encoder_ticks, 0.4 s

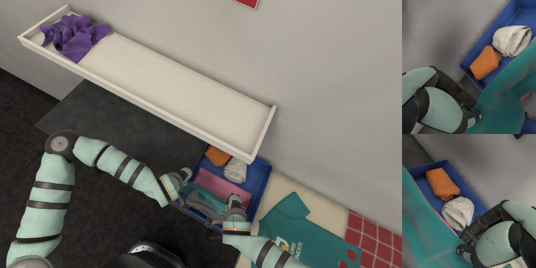R joints 124 65 -114 128 79 -65 113, 480 -141 979, 0 0 -100, 100 9 0, 0, tips 12 36 103, 17 47 105, 4 45 104. L joints 103 51 -84 119 87 -91 118, 484 44 979, 0 1 -100, -99 12 0, 0, tips 13 -36 103, 16 -47 105, 3 -46 104. Torso joints 216. Base. Camera 286 -21 1776, 45 11 -89, 45 -89 12
3460,2792,752,3500,2944,1312,3330,0,12,36,103,17,47,105,4,45,104,3222,2626,1093,3407,3036,1011,3388,0,13,-36,103,16,-47,105,3,-46,104,216,0,0,2048

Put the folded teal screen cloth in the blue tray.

3462,2786,753,3497,2947,1309,3332,0,14,50,97,17,35,100,3,42,103,3219,2632,1094,3409,3033,1015,3385,0,15,-48,97,16,-35,100,4,-43,103,216,-3,-69,2048
